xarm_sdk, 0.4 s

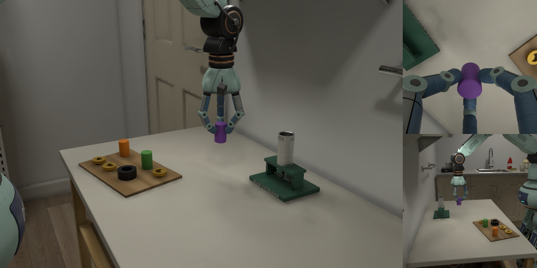R 586 99 146, 0 0 -100, -47 89 0, 26, tips 0 -20 146, 18 10 146, -18 11 146. Base. Camera 64 -688 454, 48 81 -33, 86 -51 -1
arm.set_servo_cartesian([586.2, 99.4, 145.7, 180.0, -0.1, -152.3])
arm.set_gripper_position(153)
arm.move_thumb(0.0, -20.4, 146.3)
arm.move_index(17.9, 10.0, 145.6)
arm.move_middle(-18.5, 10.7, 146.0)
base.move(0.0, 0.0, 0.0)

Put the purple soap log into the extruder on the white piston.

arm.set_servo_cartesian([677.9, 54.1, 177.5, 180.3, 0.2, -152.3])
arm.set_gripper_position(60)
arm.move_thumb(0.0, -12.9, 142.8)
arm.move_index(9.3, 5.6, 142.1)
arm.move_middle(-9.0, 4.2, 141.5)
